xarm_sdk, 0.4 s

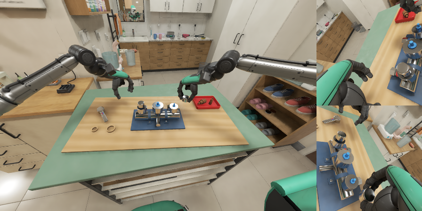R 494 -228 1026, 1 -1 -100, 83 56 1, 22, tips 15 26 124, 24 63 126, 6 64 125, -10 41 57, -22 41 52. L 575 56 1032, 0 -1 -100, -70 72 -1, 56, tips 15 -11 125, 24 -82 126, 6 -82 126, -10 -40 66, -22 -39 60. Base. Head -11 36. Camera 128 -17 1332, 73 -16 -67, -19 -98 2
right.set_servo_cartesian([493.8, -227.8, 1025.5, 179.6, 0.8, 124.1])
right.set_gripper_position(198)
right.move_thumb(14.5, 26.1, 124.3)
right.move_index(24.2, 63.2, 125.8)
right.move_middle(5.6, 63.7, 124.8)
right.move_ring(-9.6, 41.4, 57.0)
right.move_little(-21.6, 40.7, 51.7)
left.set_servo_cartesian([575.5, 55.9, 1032.1, -179.3, -0.4, -135.9])
left.set_gripper_position(496)
left.move_thumb(15.2, -11.1, 124.5)
left.move_index(23.9, -82.2, 125.8)
left.move_middle(6.3, -82.0, 125.5)
left.move_ring(-10.0, -40.4, 65.9)
left.move_little(-21.6, -38.9, 59.5)
base.move(0.0, 0.0, 0.0)
head.move(-11.3, 36.4)

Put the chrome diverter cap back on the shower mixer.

right.set_servo_cartesian([499.6, -178.7, 1017.3, 179.4, 0.7, 124.2])
right.set_gripper_position(62)
right.move_thumb(19.3, 60.4, 110.8)
right.move_index(21.0, 43.7, 118.2)
right.move_middle(5.3, 48.8, 117.7)
right.move_ring(-10.6, 42.3, 56.1)
right.move_little(-21.5, 41.2, 51.2)
left.set_servo_cartesian([604.8, 149.8, 986.3, -179.4, -0.3, -139.1])
left.set_gripper_position(500)
left.move_thumb(15.3, -10.4, 124.5)
left.move_index(23.9, -82.1, 125.8)
left.move_middle(6.3, -81.8, 125.5)
left.move_ring(-10.0, -40.5, 65.7)
left.move_little(-20.6, -39.0, 59.4)
